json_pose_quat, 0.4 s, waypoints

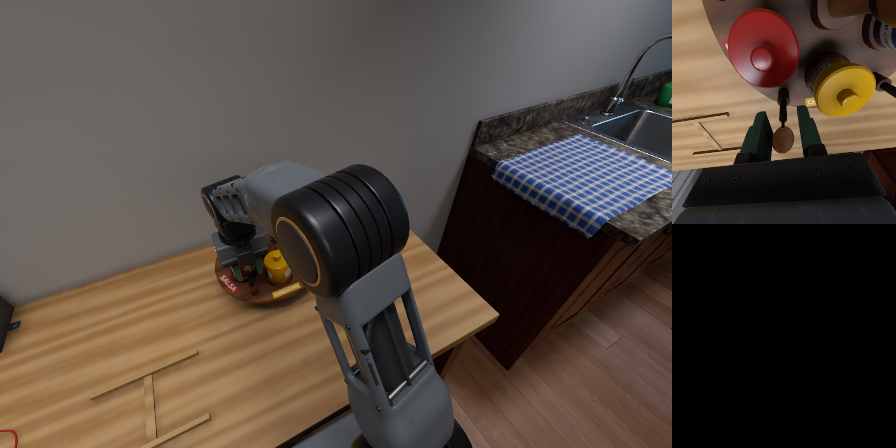R 498 95 139, 0 0 -100, 0 -100 0, 33. Base. Camera 15 128 660, 67 -34 -66, -46 -89 0
{"arm": {"position": [0.498, 0.095, 0.139], "rotation": [0.001, 1.000, 0.002, -0.001], "gripper": 0.033}, "base": [0.000, 0.000, 0.000]}

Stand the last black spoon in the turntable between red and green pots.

{"arm": {"position": [0.499, 0.095, 0.179]}, "base": [0.001, 0.000, 0.000]}
